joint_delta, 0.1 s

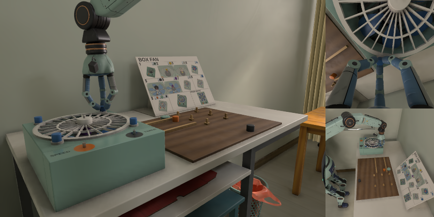R joints -22 59 50 -3 68 -6, 612 247 121, -4 -2 -100, 87 48 -4, 13, tips 0 -14 147, 13 8 146, -13 8 147. Torso joints 305. Base. Camera -21 526 255, 76 -62 -22, -63 -77 -2

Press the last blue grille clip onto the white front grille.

R500507498500495500487t500509496i489494494m513492493 B500500500
